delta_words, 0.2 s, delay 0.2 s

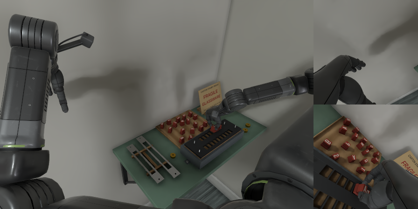R 278 617 728, 18 98 1, -56 10 83, 6, tips 15 32 124, 16 61 126, 6 45 63, -10 43 56, -22 42 51. L -279 291 464, 0 100 0, 61 0 -79, 96, tips 15 12 123, 21 -106 124, 4 -106 125, -13 -107 122, -28 -104 102. Base. Camera 704, 0 56 83, 100 0 0

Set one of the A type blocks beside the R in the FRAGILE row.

R left 2 down 7 near 6 tipaway 10 tipright 3 close 6t503514496i502487495m500500500r500500500l501499500 L right 0 B500500500
